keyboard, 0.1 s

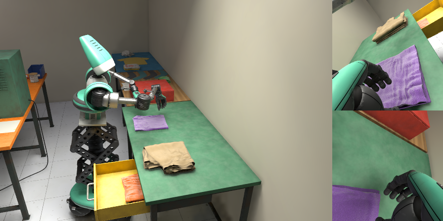R -43 942 2016, 10 97 -20, 24 17 96, 44, tips 15 17 124, 21 76 126, 4 76 126, -13 77 121, -28 79 109. L -234 941 2027, 10 96 -25, -47 27 84, 44, tips 15 -17 124, 21 -76 125, 4 -77 126, -12 -77 122, -28 -79 109. Base. Camera 1841, 0 43 90, 100 -1 0

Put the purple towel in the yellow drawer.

R> d4 r4 s12 i1 e3 j1 x1 L> d7 r4 w2 i1 q3 j1
